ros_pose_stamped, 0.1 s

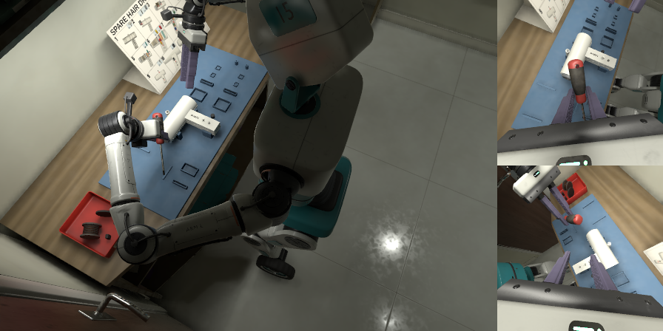R 455 -86 256, 0 54 -84, 71 -59 -38, 50. L 478 98 174, 1 -44 -90, -90 -39 18, 29. Base. Camera 3 500 1091, 16 -41 -90, -93 -37 0
right_pose: {position: {x: 0.4554, y: -0.0860, z: 0.2560}, orientation: {x: -0.886, y: -0.368, z: -0.110, w: 0.261}}
right_gripper: {position: 0.0500}
left_pose: {position: {x: 0.4777, y: 0.0982, z: 0.1743}, orientation: {x: 0.824, y: -0.520, z: 0.123, w: 0.189}}
left_gripper: {position: 0.0291}
base: {forward: 0.0000, left: 0.0000, turn_left: 0.000}

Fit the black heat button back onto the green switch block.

right_pose: {position: {x: 0.4474, y: -0.0952, z: 0.2386}, orientation: {x: -0.805, y: -0.544, z: -0.130, w: 0.195}}
left_pose: {position: {x: 0.4822, y: 0.1496, z: 0.1591}, orientation: {x: 0.904, y: -0.408, z: 0.054, w: 0.117}}
left_gripper: {position: 0.0000}
base: {forward: -0.0001, left: 0.0000, turn_left: 0.000}
